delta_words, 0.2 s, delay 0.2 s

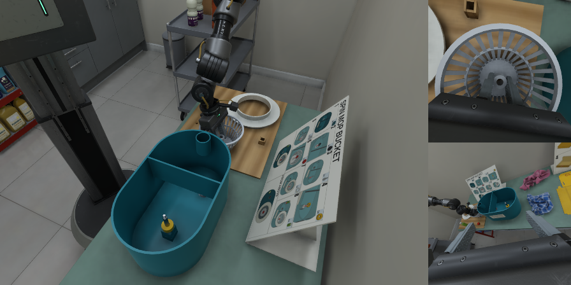R -466 245 262, 83 55 4, -15 30 -94, 110. L 26 664 630, 28 95 -16, -50 0 -86, 25. Base. Camera 705, 0 74 68, 100 0 0

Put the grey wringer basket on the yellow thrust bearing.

L left 1 up 10 close 25 B500500500
